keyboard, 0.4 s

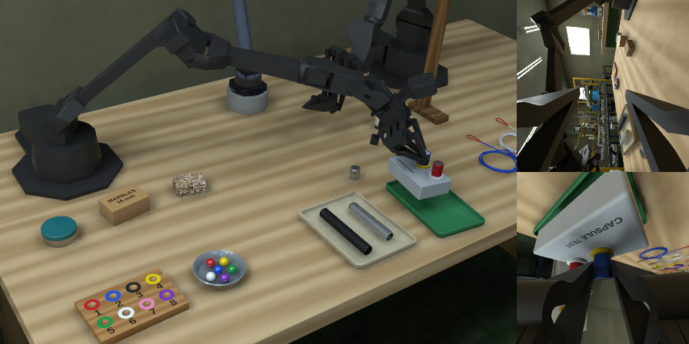R 349 718 1153, 73 68 -10, 14 1 99, 19. L 135 695 1342, -62 3 -79, 1 100 2, 54. Camera 1597, 2 55 83, 100 -4 0

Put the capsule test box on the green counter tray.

R> d23 f12 s3 q3 x4
